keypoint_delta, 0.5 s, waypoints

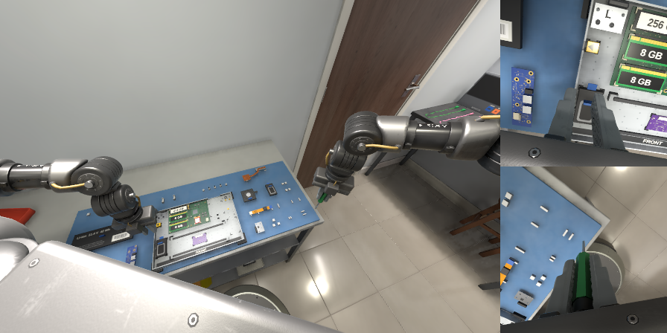R 265 525 325, 0 100 0, 92 0 -39, 16. L -361 600 231, 0 100 0, 96 0 28, 19. Base. Head 14 48. Camera 692, 0 74 67, 100 0 0

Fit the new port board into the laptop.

R500500500515500494486500506 L444522424501501501501501499 B500500500 E499500
